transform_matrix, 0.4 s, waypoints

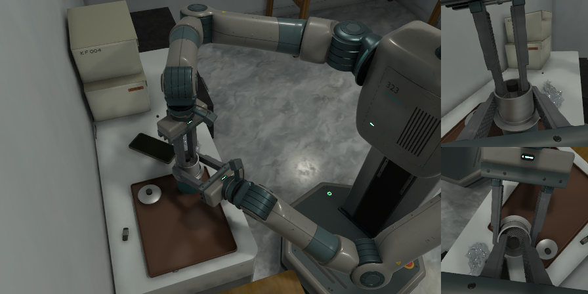R 551 -333 140, 0 0 -100, 98 18 0, 29. L 552 -337 108, 18 -95 -24, -98 -19 0, 65. Camera 862 230 913, -40 -52 -75, -80 60 1
right matrix: -0.175 0.984 0.002 0.551 0.984 0.175 0.002 -0.333 0.001 0.002 -1.000 0.140; gripper: 0.029
left matrix: 0.046 -0.982 0.183 0.552 -0.239 -0.189 -0.953 -0.337 0.970 0.000 -0.243 0.108; gripper: 0.065

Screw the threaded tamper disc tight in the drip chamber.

right matrix: -0.888 0.460 0.003 0.551 0.460 0.888 -0.006 -0.333 -0.005 -0.004 -1.000 0.140
left matrix: 0.045 -0.982 0.184 0.552 -0.237 -0.189 -0.953 -0.337 0.970 -0.001 -0.241 0.108; gripper: 0.055
